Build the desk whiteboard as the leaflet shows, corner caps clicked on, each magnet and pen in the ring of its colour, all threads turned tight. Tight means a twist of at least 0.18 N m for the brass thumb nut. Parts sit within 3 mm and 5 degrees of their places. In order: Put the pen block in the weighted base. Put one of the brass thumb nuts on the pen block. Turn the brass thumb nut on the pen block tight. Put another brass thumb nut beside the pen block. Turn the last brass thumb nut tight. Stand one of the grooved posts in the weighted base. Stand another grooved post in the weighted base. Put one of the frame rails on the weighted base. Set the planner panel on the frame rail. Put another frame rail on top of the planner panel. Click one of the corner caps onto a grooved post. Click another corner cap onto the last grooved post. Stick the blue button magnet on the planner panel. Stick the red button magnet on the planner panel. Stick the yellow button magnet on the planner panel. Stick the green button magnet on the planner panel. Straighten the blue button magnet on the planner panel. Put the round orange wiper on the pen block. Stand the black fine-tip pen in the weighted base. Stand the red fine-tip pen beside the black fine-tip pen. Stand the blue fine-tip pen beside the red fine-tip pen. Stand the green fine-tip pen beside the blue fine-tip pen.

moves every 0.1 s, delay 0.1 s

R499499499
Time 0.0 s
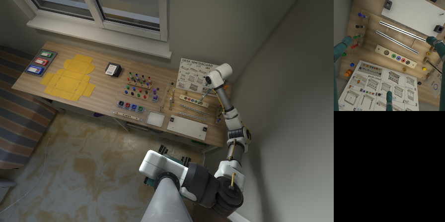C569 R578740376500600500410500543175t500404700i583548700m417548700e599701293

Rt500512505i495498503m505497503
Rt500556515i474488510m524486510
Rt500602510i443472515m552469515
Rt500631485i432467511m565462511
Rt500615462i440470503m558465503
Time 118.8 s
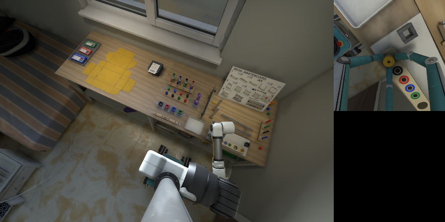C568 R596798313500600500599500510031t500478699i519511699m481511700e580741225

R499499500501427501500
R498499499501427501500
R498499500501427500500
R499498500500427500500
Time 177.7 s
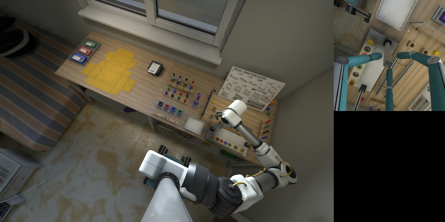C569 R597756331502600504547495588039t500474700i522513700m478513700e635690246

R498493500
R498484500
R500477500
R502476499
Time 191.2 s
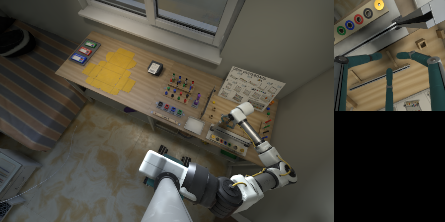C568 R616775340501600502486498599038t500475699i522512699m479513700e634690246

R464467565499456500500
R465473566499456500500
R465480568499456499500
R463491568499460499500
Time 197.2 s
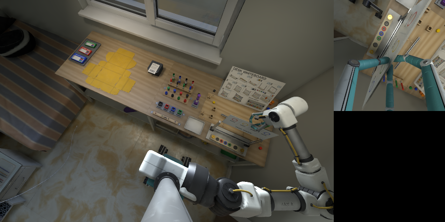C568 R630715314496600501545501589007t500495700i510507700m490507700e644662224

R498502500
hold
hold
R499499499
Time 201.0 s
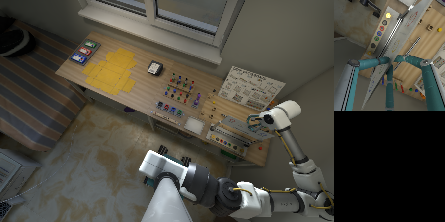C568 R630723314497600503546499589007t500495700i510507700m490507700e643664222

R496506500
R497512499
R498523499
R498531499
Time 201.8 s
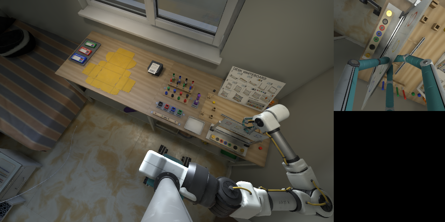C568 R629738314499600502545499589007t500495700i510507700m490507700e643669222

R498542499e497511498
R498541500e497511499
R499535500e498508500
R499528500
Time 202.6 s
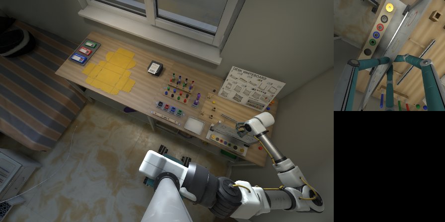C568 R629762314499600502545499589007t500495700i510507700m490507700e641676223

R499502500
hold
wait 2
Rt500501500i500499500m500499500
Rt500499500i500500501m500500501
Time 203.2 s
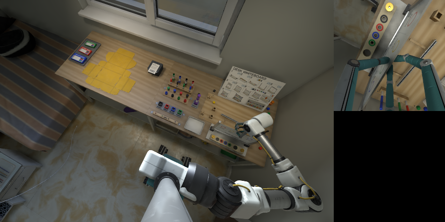C568 R630763314499600502545499589009t500493700i510508701m490508700e641676223

Ri501500500m499500500
R498497499t500499500i502500500m498500500
R498489499t500499499i503501499m497501499
R498480500t500498500i503501500m497501500
R499474501t500489499i507503499m493503499
R500474502t500485500i510505500m489505500
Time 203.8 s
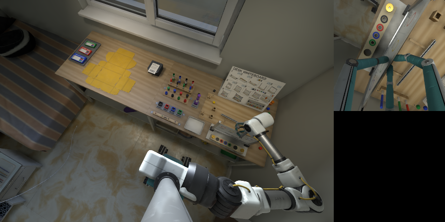C568 R629761314499600502546499589013t500492699i513508700m488509700e641675223

R503478506500501500500t500486500i510505500
R508482513499502499500i505502500m495502500
R516489524499503499500t500497500i501500500
R523498535499504499500m501499500
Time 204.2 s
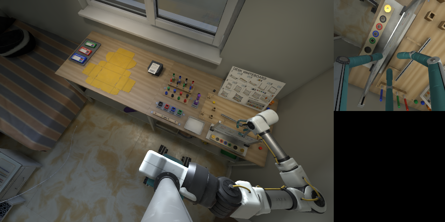C568 R632753317499600502547499588039t500475700i523513700m477513700e642674227

R528512541499504500500
R529527543
R528543540499502499500
R526555537e485524542
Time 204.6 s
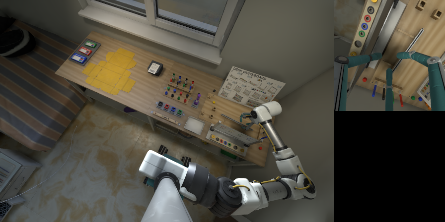C568 R640756329499600500550500587038t500475700i522513700m478512700e640679237

R522563533e482525541
R520565530
R516563525
R512558520501501499500
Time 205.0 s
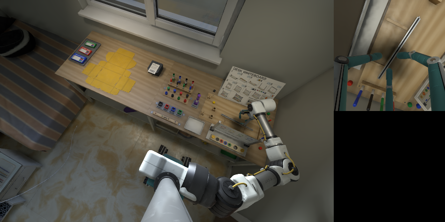C569 R649776341499600499551501586038t500475700i522513700m478512700e634687252

R507546512
R503533506
R500519501
R499510499
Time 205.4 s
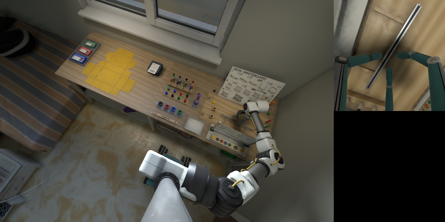C569 R652794346499600499552501586038t500475700i522513700m478512700e627695261

R499505499
R498503499
hold
hold
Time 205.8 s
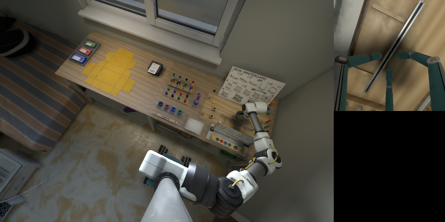C569 R653797346500600500552500586038t500475700i522513700m478512700e626696262

hold
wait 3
R499497499
hold
hold
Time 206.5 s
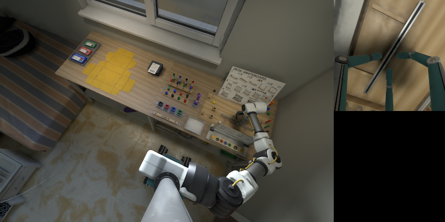C569 R652797346500600500552500586038t500475700i522513700m478512700e626696262

hold
R499506500
R499513500500501500500
R498518500
R498516500
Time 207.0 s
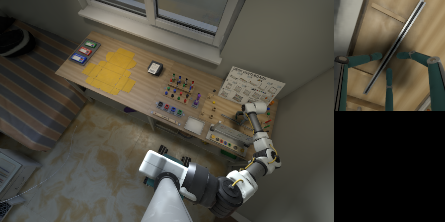C569 R653800346500600500552500585038t500475700i522513700m478512700e625698263

R499512499
R499507499
hold
hold
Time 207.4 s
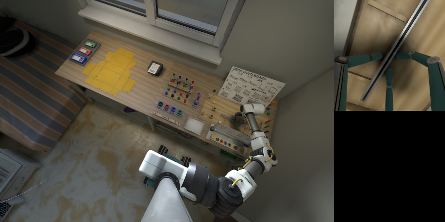C569 R653805346500600500552500585038t500475700i522513700m478512700e623699265

R498499499
hold
hold
Rt500512500i489494500m510494500
hold
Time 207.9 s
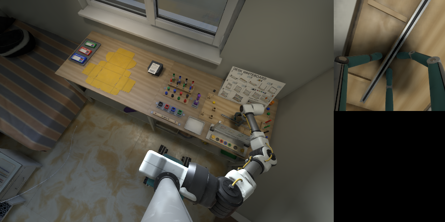C569 R653805346500600500552500585038t500475700i522513700m478512700e623699265

hold
Rt500504499i496497499m504498499
Rt500506499i496496499m505497499
Rt500509498i495494497m506495498
Rt500511498i494493497m507494498
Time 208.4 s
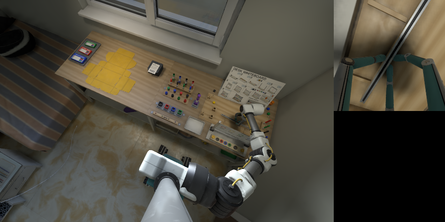C569 R653805346500600500552500585016t500485700i512508700m489508700e623699265

Rt500512497i494492496m506492497
Rt500513496i494491496m505491497
Rt500514495i494489496m503490497
hold
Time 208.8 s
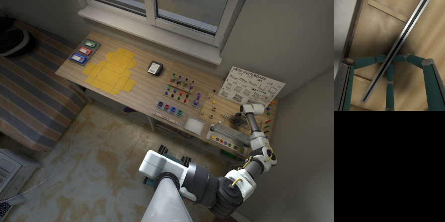C569 R653805346500600500552500585014t500486700i511508699m490508699e623699265

hold
R499489499
R499478499
R498465498500499500500e514485490
R496457497500498501500e517481488
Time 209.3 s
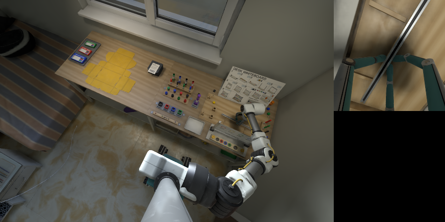C569 R653801346500600500552500585014t500486700i511507699m490507699e624698263

R495445496500497502500
R493434496501497502500
R490426494501497502500
R487423490
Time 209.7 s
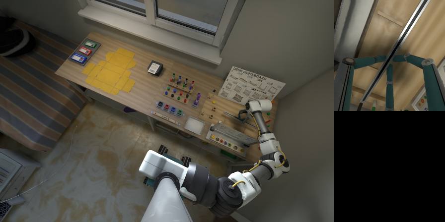C569 R651782345498600501550500587014t500486700i511507699m490507699e631691257

R482426481500498502500
R477431472e518472467
R472438461e518471460
R469445454
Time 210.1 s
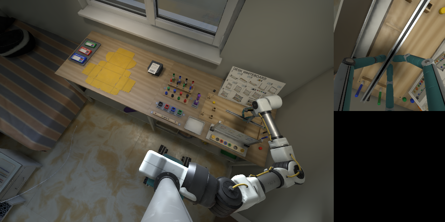C569 R645758339497600501548500588014t500486700i511507699m490507699e637682247

R467453449499499501500
R467462448
R471474455499499502500
R477486465499499502500
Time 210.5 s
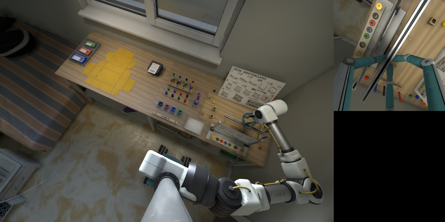C568 R634743323497600501547500588014t500486700i511507699m490507699e642673232

R486500479
R492510490500499501500
R497512497
R498509499
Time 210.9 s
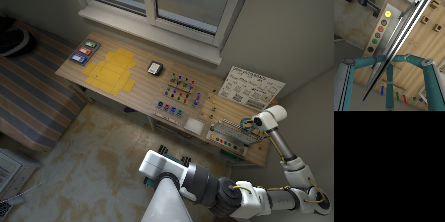C568 R630744316495600501546501589014t500486700i511507699m490507699e642670223

R498505500
R498503500
hold
hold
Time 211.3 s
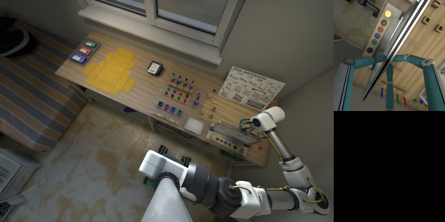C568 R630745316495600501546501589014t500486700i511507699m490507699e642671223

hold
R499498499499499501500
hold
R500498500498499501500
R500498500498499501500
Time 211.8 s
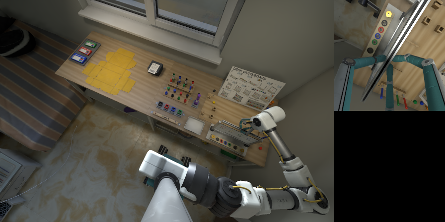C568 R630745315494600500545502589014t500486700i511507699m490507699e642671224

R499498500498499501500
R499498500498499501500
hold
hold
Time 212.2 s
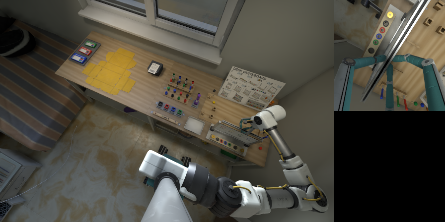C568 R630745315493600498544505590014t500486700i511507699m490507699e642671225

R498499500
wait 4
R499499499500501500500
R499500499
R499501499
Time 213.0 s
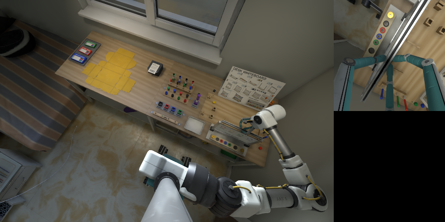C568 R630745316493600497544505590014t500486700i511507699m490507699e642672226

R498503499
R498504499
R498505499
R499505500
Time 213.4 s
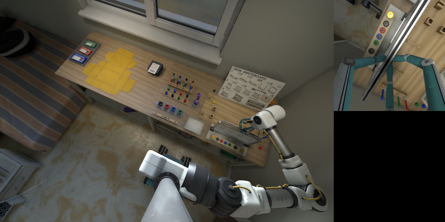C568 R630747315493600497545506589014t500486700i511507699m490507699e642672226

R499505500
R500503499
R500502498
R500502498
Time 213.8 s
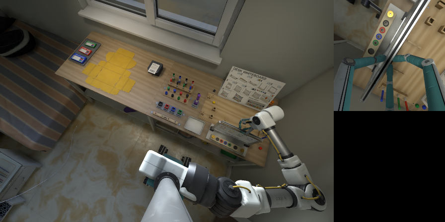C568 R630749315493600497545506589014t500486700i511507699m490507699e642673226

R499504499
R499505499
R499506499
R499505499
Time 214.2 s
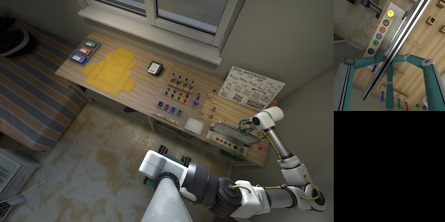C568 R630751315493600497545506589014t500486700i511507699m490507699e642673225

R499504500
hold
hold
hold
